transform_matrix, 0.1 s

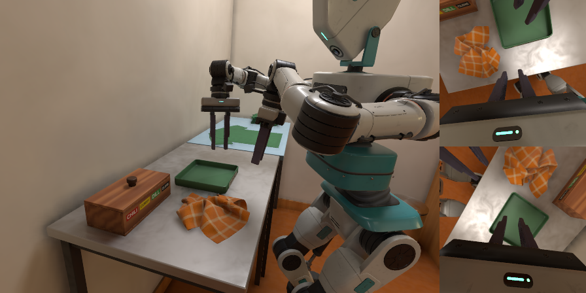R 470 -58 139, -2 17 -99, 100 7 0, 32. L 359 54 139, 15 -8 -99, -45 -89 0, 31. Base. Camera 536 735 396, -8 -95 -31, -100 7 4
right matrix: -0.068 0.998 -0.015 0.470 0.983 0.070 0.171 -0.058 0.172 -0.003 -0.985 0.139; gripper: 0.032
left matrix: 0.879 -0.452 0.152 0.359 -0.445 -0.892 -0.079 0.054 0.172 0.002 -0.985 0.139; gripper: 0.031
base: 0.000 0.000 0.000

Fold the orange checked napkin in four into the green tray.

right matrix: -0.068 0.998 -0.013 0.469 0.982 0.069 0.173 -0.059 0.173 -0.001 -0.985 0.139
left matrix: 0.879 -0.452 0.153 0.359 -0.446 -0.892 -0.076 0.054 0.170 -0.001 -0.985 0.139
base: 0.000 0.000 0.099
